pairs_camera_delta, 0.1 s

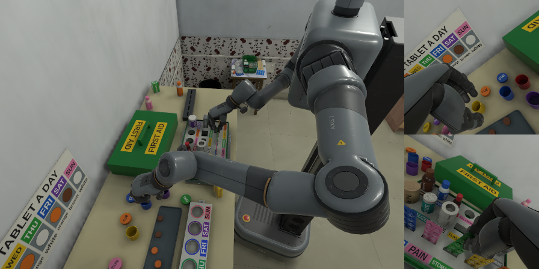R 65 -23 1019, -2 80 61, -100 -7 6, 0, tips 17 39 124, 24 51 125, 6 53 123, -14 42 56. L -159 192 703, 3 69 73, 100 5 -8, 29, tips 17 -24 124, 26 -70 125, 6 -69 125, -13 -40 66. Base. Camera 833, -2 -69 -73

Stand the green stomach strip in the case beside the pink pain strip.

R: position x=-1 y=+5 z=+1 rotation rx=+1.8 ry=+0.4 rz=+0.5 thumb thumb_x=+3 thumb_y=+12 thumb_z=-4 index index_x=+0 index_y=-4 index_z=-2 middle middle_x=+0 middle_y=-2 middle_z=-1 ring ring_x=+0 ring_y=+0 ring_z=+0 | L: position x=+0 y=+0 z=+0 rotation rx=+0.1 ry=+0.1 rz=+0.0 grip=-1 thumb thumb_x=+0 thumb_y=+0 thumb_z=+0 index index_x=+0 index_y=+0 index_z=+0 ring ring_x=+0 ring_y=+0 ring_z=+0 | base forward=+0 left=+0 turn_left=+0.0
